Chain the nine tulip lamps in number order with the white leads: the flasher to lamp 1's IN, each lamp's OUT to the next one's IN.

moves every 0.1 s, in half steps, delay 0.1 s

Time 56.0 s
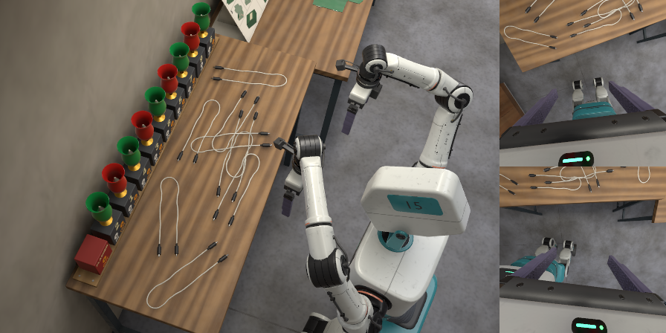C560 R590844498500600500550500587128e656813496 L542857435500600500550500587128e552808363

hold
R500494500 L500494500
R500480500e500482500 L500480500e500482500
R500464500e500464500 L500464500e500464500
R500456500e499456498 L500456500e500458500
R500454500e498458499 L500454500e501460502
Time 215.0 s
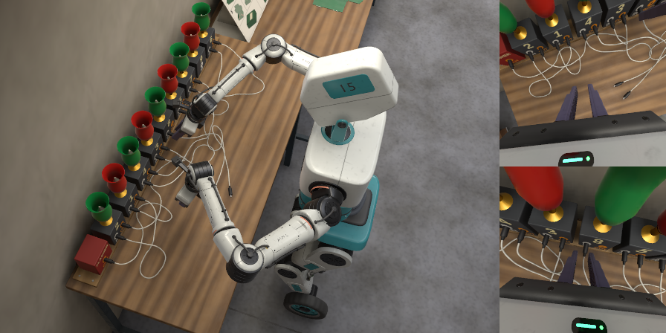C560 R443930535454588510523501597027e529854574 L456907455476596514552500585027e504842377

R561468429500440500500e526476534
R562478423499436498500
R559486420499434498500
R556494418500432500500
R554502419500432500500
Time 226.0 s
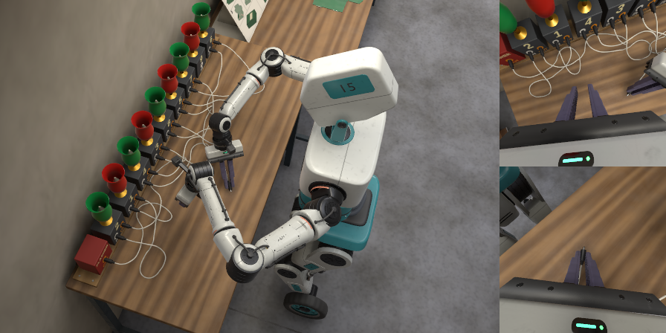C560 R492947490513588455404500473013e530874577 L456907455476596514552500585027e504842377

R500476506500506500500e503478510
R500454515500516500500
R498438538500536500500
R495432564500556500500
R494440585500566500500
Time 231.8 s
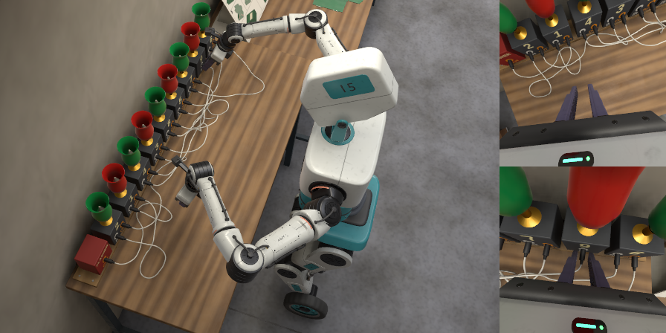C560 R466936624456588516533500594027e569861612 L456907455476596514552500585027e504842378

R538458488
R557442480
R570436475499498498500e571480516
R576438473498496494500e570482512
R579444472497492490500e562490508
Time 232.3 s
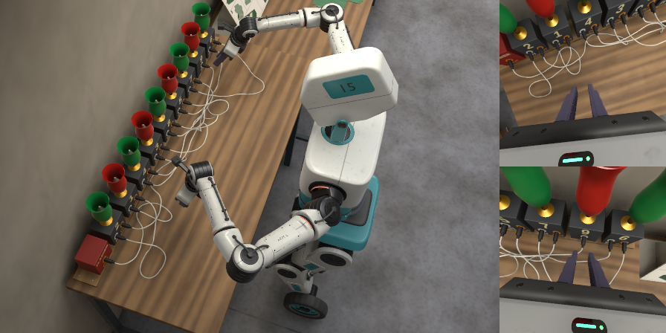C560 R480922619456588516532500595027e583857615 L456907455476596514552500585027e504842378

R583450471494488487500e559492504
R587454470493484483500
R591458469494480479500
R579470472496480478500
R555482481497484482500
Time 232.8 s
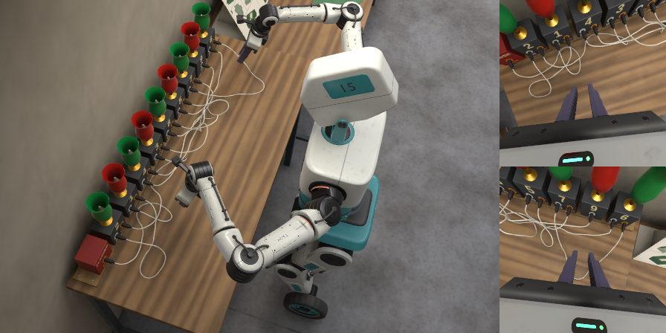C560 R504909611467594507519500598027e599856617 L456907455476596514552500585027e504842377

R530492488497490488500
R511498495
hold
hold
hold
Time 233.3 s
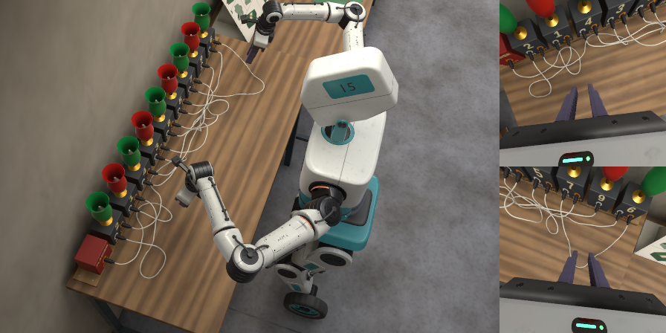C560 R509907609473596504513500599027e601856617 L456907455476596514552500585027e504842377

L482504519503496503500
L463510539506490509500
L445518557507486511500
L432524568506486513500e462494564
L428530571506486515500e461498571
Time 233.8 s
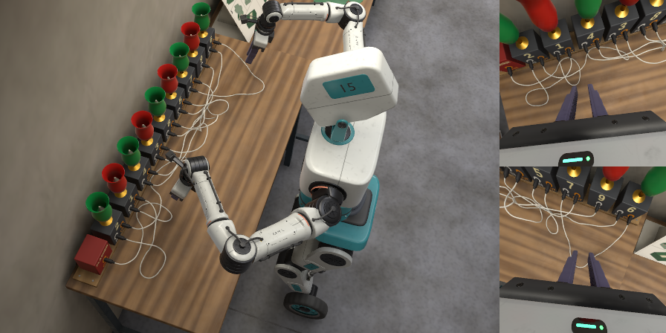C560 R509907609473596504513500599027e601856617 L445911467468593516544500590027e497841388

L428536570506486513500e464506572
L428544563506488513500
L430550556506490513500
L445548542505492509500
L461540525
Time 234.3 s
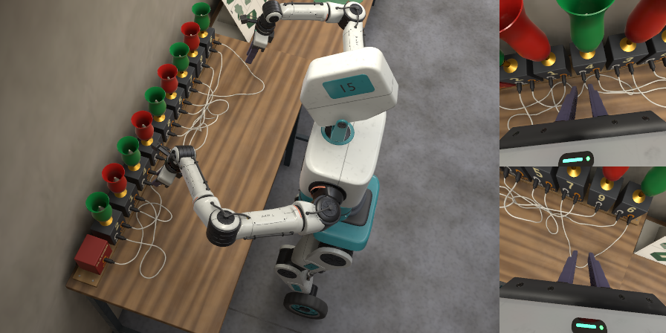C560 R509907609473596504513500599027e601856617 L428922483458589516534500594027e489845404

L478524510501498504500
L490510503
L498502501
hold
hold
hold
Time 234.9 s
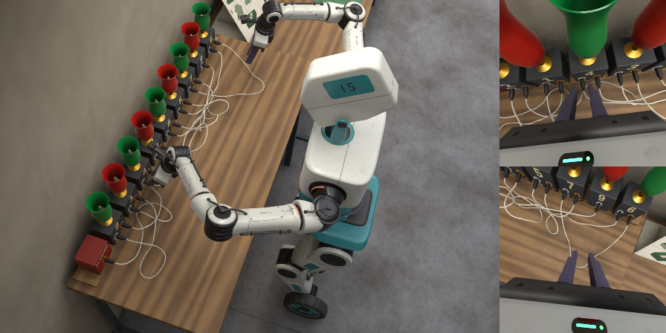C560 R509907609473596504513500599027e601856617 L423927485456588516533500594027e487849409

L487526506
L476548511
L477548508e491522527
L483534507
L491520505
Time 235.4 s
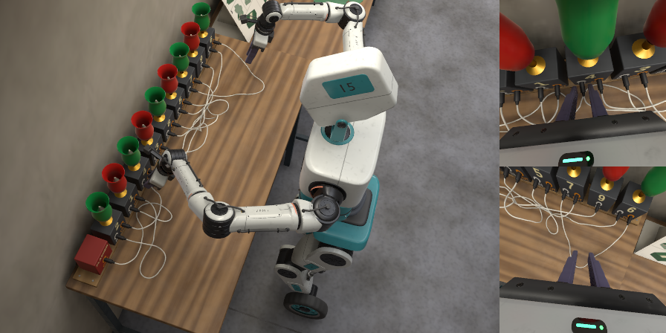C560 R509907609473596504513500599027e601856617 L419935487456588515533500594027e485853414

hold
L500502500
L502500499500500500473
hold
hold
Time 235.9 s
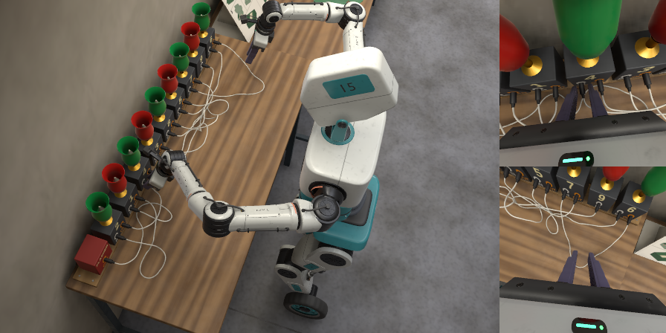C560 R509907609473596504513500599027e601856617 L419937487456588516533500594027e485855415

hold
hold
hold
L499500502
L495498504
L489496505
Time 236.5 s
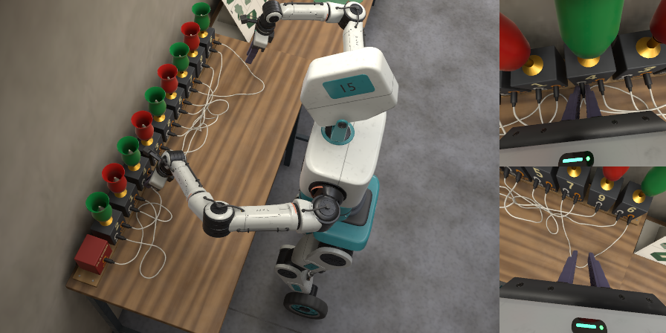C560 R510907609473596504513500599027e601856617 L418937487456588515533500595012e485855415

L480496510
L472496512
hold
L476496511
L487498506
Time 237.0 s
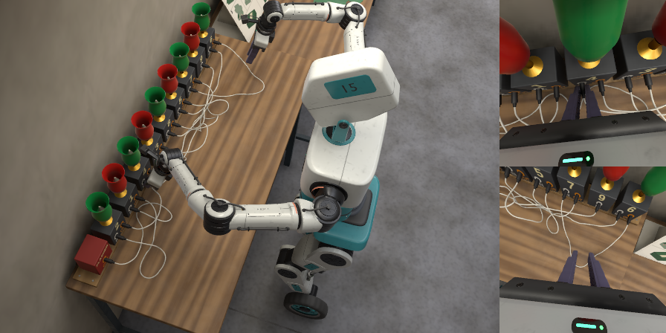C560 R510907609472596504513500599027e601856617 L418937487459590514532501595012e485856417

L499498502
L501498502
hold
hold
L499498504501500502514
hold
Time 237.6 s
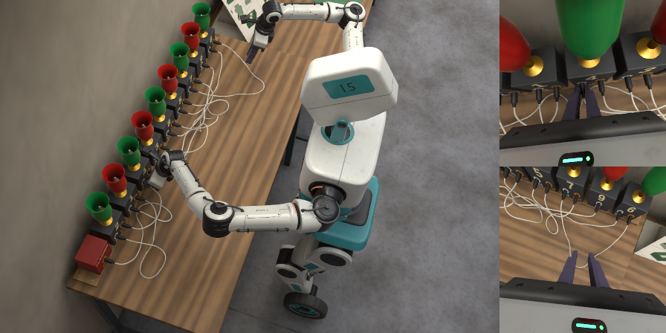C560 R509907609473596504513500599027e601856617 L418937487456589515533500595012e485855415

hold
L501498504502502499500
L501498502
hold
L501498498
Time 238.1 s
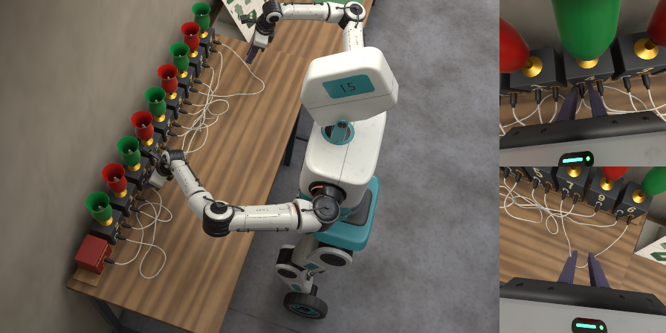C560 R509907609473596504513500599027e601856617 L418937487456588516533500594026e485855415

L513484494
L527466486500502500500
L546448473499504496500e515462455
L560436461496506495500e522452444
L566436453496508493500e528458434
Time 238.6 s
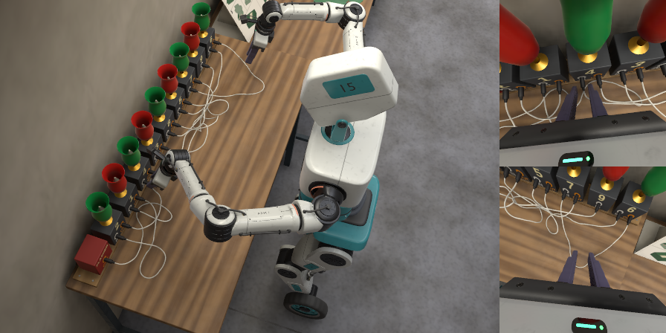C560 R509907609473596504513500599027e601856617 L424930484457589516534500594026e487850408

L568442446495510489500e531470431
L569446440494512487500e535476430
L569452435494512487500e539482429
L570458431494512485500e541490431
L568464430492514486500e541496437
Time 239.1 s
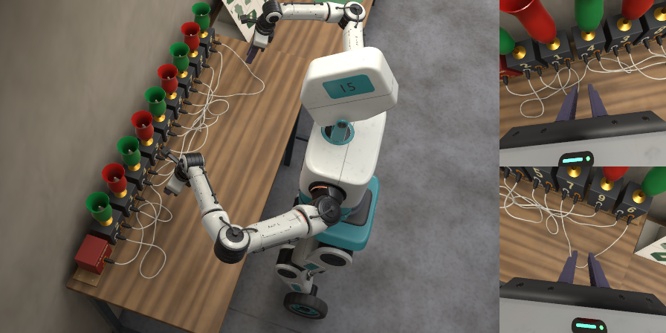C560 R509907609473596503513500599027e601856617 L443913469466593516543500590026e496842389

L553474444492512488500e531502454
L537486461495510489500e521500471
L519494480
hold
hold
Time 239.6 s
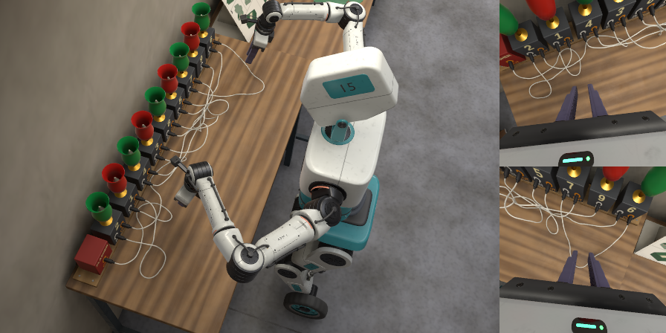C560 R509907609473596504513500599027e601856617 L455907456476596515552499585026e504841377

hold
hold
hold
hold
hold
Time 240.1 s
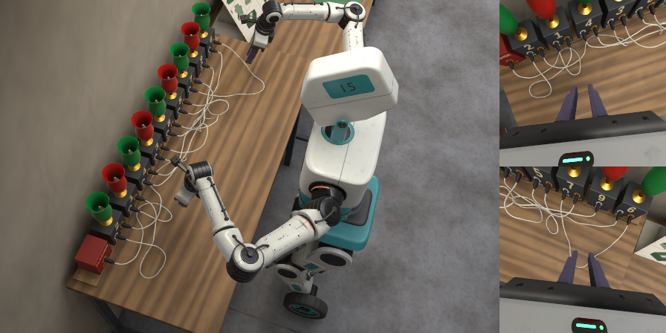C560 R509907609473596504513500599027e601856617 L456907456476596515552500585026e504841378

hold
hold
hold
hold
hold
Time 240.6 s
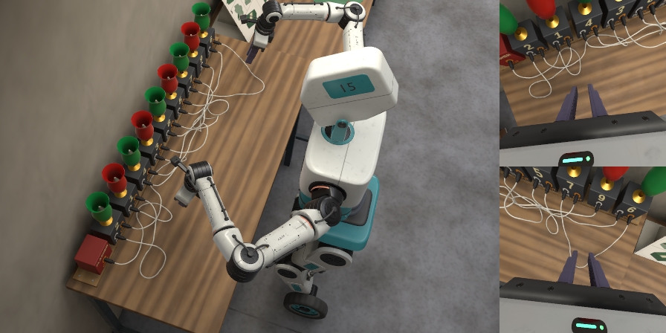C560 R509907609473596504513500599027e601856617 L455907456476596515552500586026e504841378

done
